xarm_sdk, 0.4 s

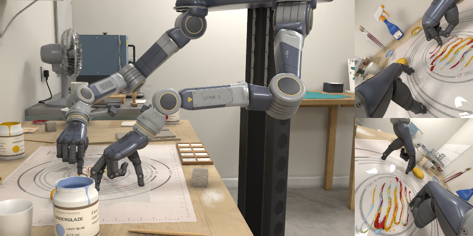R 630 -109 872, 14 16 -98, 63 75 21, 0, tips 21 44 80, 18 45 124, 6 43 74, -10 40 66, -22 39 60. L 618 61 874, 2 -1 -100, -89 45 -2, 96, tips 15 9 123, 23 -102 125, 7 -103 125, -10 -40 66, -22 -39 60. Base. Camera 1186 841 1206, -69 -70 -17, -71 70 0
right.set_servo_cartesian([629.5, -109.3, 872.2, 168.0, 0.2, 139.6])
right.set_gripper_position(0)
right.move_thumb(21.3, 43.6, 80.5)
right.move_index(17.8, 45.1, 123.5)
right.move_middle(6.3, 43.2, 74.2)
right.move_ring(-10.0, 40.2, 66.1)
right.move_little(-22.1, 39.2, 59.8)
left.set_servo_cartesian([617.9, 61.1, 873.6, -178.7, 0.1, -116.9])
left.set_gripper_position(849)
left.move_thumb(15.1, 8.6, 123.4)
left.move_index(23.4, -102.0, 125.5)
left.move_middle(6.6, -102.6, 125.1)
left.move_ring(-9.9, -40.0, 66.5)
left.move_little(-21.6, -38.8, 59.6)
base.move(0.0, 0.0, 0.0)

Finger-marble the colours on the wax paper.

right.set_servo_cartesian([612.0, -146.5, 869.7, 168.3, 0.2, 139.6])
right.move_thumb(21.3, 44.3, 80.6)
right.move_index(17.7, 44.1, 123.5)
right.move_middle(6.2, 43.1, 74.9)
right.move_ring(-9.8, 40.1, 66.6)
right.move_little(-21.7, 39.0, 60.4)
left.set_servo_cartesian([617.3, 62.4, 867.1, -178.9, 0.1, -116.8])
left.set_gripper_position(718)
left.move_thumb(14.5, 3.9, 124.3)
left.move_index(23.7, -101.6, 125.3)
left.move_middle(6.2, -101.6, 125.6)
left.move_ring(-10.0, -39.9, 66.3)
left.move_little(-21.4, -38.8, 59.5)
base.move(-0.1, 0.0, 0.0)
